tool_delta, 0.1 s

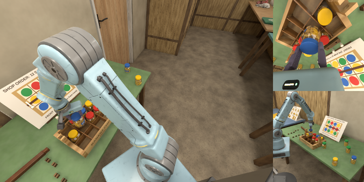R -347 571 322, 0 100 0, -89 0 -46, 46. Base. Camera 752, 0 75 67, 100 0 0

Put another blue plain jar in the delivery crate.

R501500508500500500490 B500500500
